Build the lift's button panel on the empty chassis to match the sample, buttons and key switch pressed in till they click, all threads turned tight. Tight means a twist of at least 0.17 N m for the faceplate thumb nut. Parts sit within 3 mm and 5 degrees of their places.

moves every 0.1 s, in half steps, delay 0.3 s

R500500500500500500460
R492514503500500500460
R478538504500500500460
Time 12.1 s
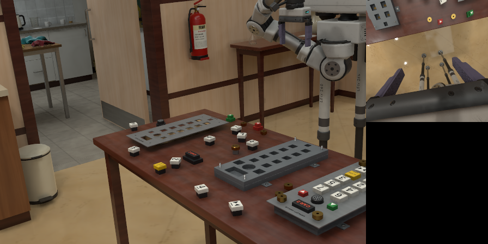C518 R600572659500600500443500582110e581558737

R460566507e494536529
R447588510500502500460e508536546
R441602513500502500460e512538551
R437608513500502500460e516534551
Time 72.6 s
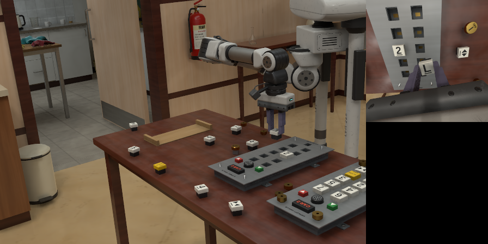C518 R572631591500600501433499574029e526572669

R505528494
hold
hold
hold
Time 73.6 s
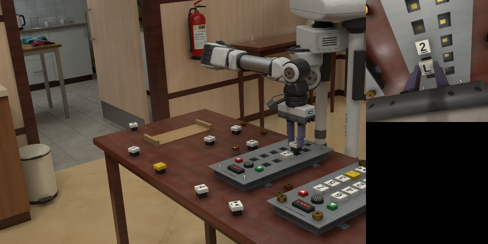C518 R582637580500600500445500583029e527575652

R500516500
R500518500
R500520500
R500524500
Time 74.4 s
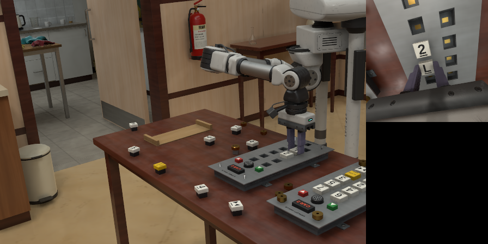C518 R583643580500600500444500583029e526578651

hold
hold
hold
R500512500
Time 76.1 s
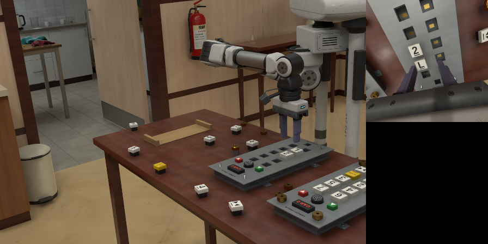C518 R577632585500600500455500589048e526573661

R404500580502558500500
R406500580500558500500
R406500580500558502500
R404500580502558502500
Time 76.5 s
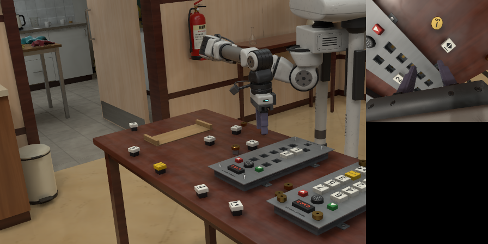C518 R557631601500600500495500600048e527573688

R404500580502558500500
R408502578500556500500
R421514567500548502500
R438526553502538502500
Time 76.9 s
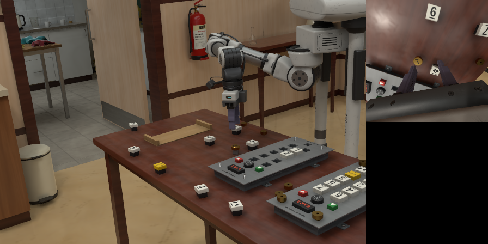C518 R536630618500600500538500592048e535574710

R462538531502522500500
R485542511500508500500
R498530500
hold
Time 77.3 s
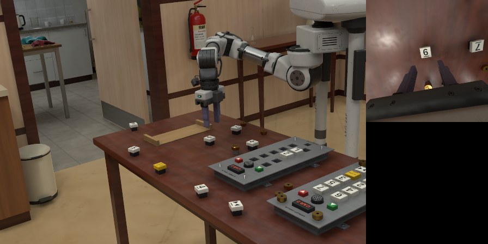C518 R518633633500600500569500572048e541576721

hold
R500498500
hold
hold
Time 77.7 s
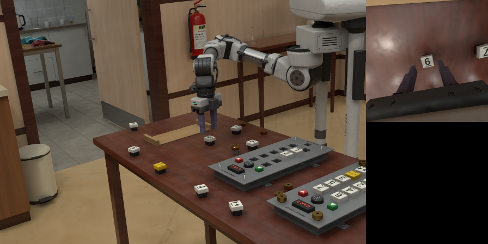C518 R516639634500600500572500570048e541578722

R500518500
R502536502500502500500
R502540502
R500532500
R500520500
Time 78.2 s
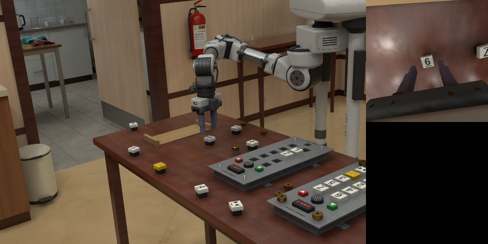C518 R516640634500600500571500570048e541579722

hold
hold
R502498500500500500474
hold
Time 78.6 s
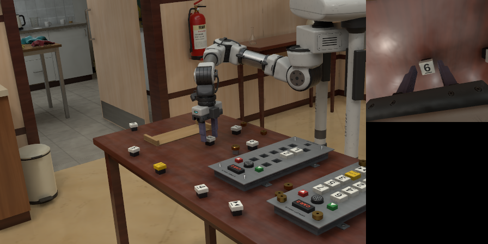C518 R516647634500600500572500569048e540582722

R500500500
hold
hold
hold
hold
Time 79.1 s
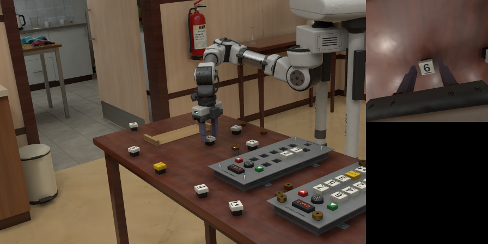C518 R516647634500600500572500569041e540582722

hold
hold
R500500500500500500504
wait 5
R500476500
R500448498500498500500
R507426483500490500500
R519420464500480500500
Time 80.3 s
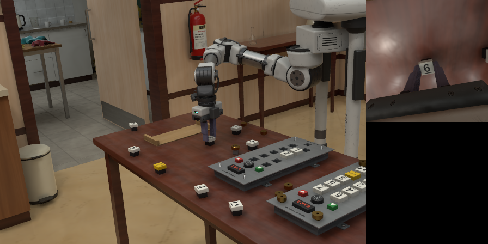C518 R516647634500600500572500569029e540582722

R536446433500464500500
R550480405500450500500
R555498393500442500500
R555502393500440500500
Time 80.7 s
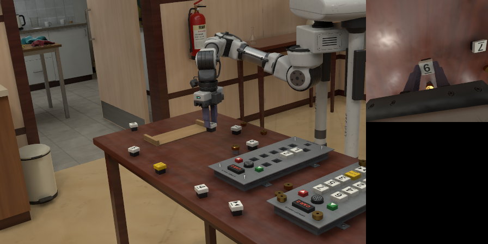C518 R519631629500600500564500577029e540576720

R557502393500440500500
R557500393498442498500
R557500393498442498500
R555500393498442500500
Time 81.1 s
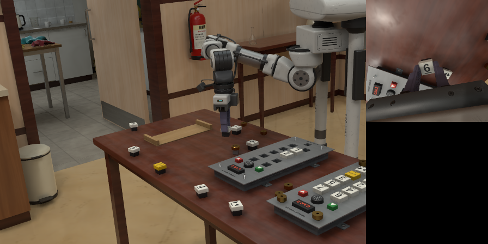C518 R532631607500600501526499597029e530575700

R557500393500442500500
R555502395500442500500
R550508403498446500500
R543514418498454500490
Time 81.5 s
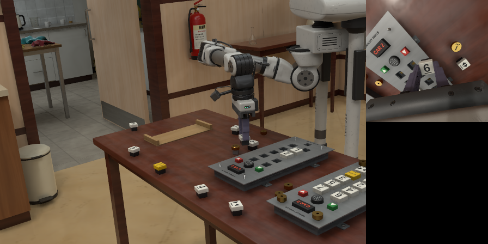C518 R545631583500600500482500598029e524576675

R528526447498472500500
R514536477498488500500
R503526494
R500510500500498500500
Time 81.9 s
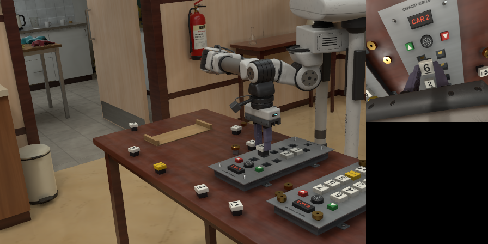C518 R556633564500600501447499585029e525579652

hold
hold
hold
hold
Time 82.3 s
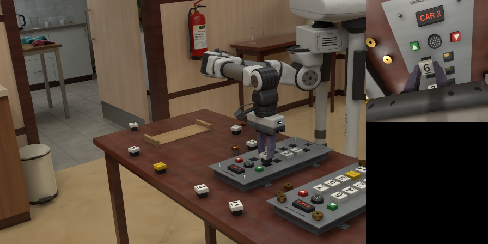C518 R556637563500600500444500583029e525582649

R500502500
R498506500
R500510500
R500514500
R500516500
R500518500
R500520500
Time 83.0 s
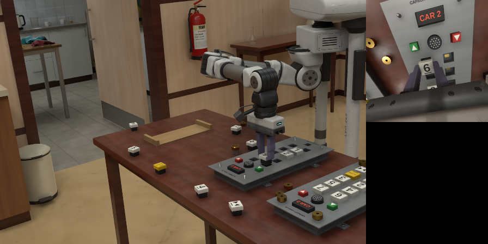C518 R556639563500600500444500583029e525582649

R500528500
R500524500
R500520500
R498526500
